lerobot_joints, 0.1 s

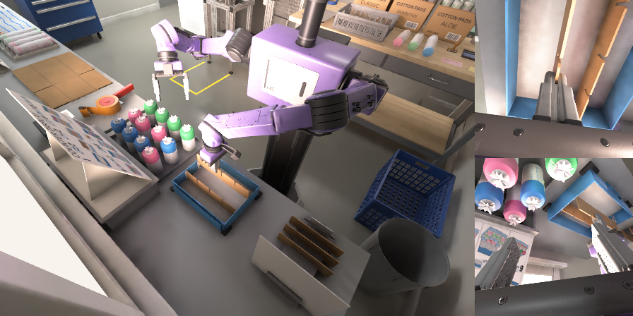R joints 148 117 56 137 -47 -109 19, 374 -334 277, 37 37 -85, -71 70 0, 94. L joints 109 -5 57 85 -46 -70 4, 433 -88 99, 0 0 -100, 100 -6 0, 2. Torso joints 775. Base. Camera 829 268 808, -53 -35 -77, -59 81 5
{"right_j1.pos": 147.7, "right_j2.pos": 117.3, "right_j3.pos": 55.8, "right_j4.pos": 136.8, "right_j5.pos": -47.5, "right_j6.pos": -109.1, "right_j7.pos": 19.0, "right_grip.pos": 100, "left_j1.pos": 108.6, "left_j2.pos": -5.1, "left_j3.pos": 57.3, "left_j4.pos": 85.2, "left_j5.pos": -45.6, "left_j6.pos": -69.8, "left_j7.pos": 3.6, "left_grip.pos": 2, "t1.pos": 774.9, "forward.pos": 0.0, "left.pos": 0.0, "turn_left.pos": 0.0}

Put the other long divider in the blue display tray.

{"right_j1.pos": 147.7, "right_j2.pos": 117.3, "right_j3.pos": 55.8, "right_j4.pos": 136.8, "right_j5.pos": -47.5, "right_j6.pos": -109.1, "right_j7.pos": 19.0, "right_grip.pos": 100, "left_j1.pos": 108.6, "left_j2.pos": -5.2, "left_j3.pos": 57.1, "left_j4.pos": 85.4, "left_j5.pos": -46.1, "left_j6.pos": -69.3, "left_j7.pos": 3.7, "left_grip.pos": 0, "t1.pos": 774.9, "forward.pos": 0.0, "left.pos": 0.0, "turn_left.pos": 0.0}
